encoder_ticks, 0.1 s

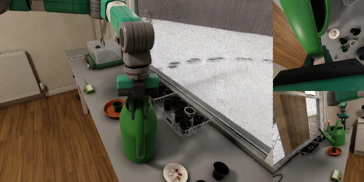R joints 5 83 97 93 -85 -74 15, 314 -447 1039, -7 -15 -99, 91 -41 0, 28. Torso joints 439. Camera 142 -794 1375, 36 76 -54, 89 -45 -3
2110,2996,3156,3108,1078,1208,2220,28,439

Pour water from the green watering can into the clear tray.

2110,2996,3155,3108,1078,1207,2220,61,439
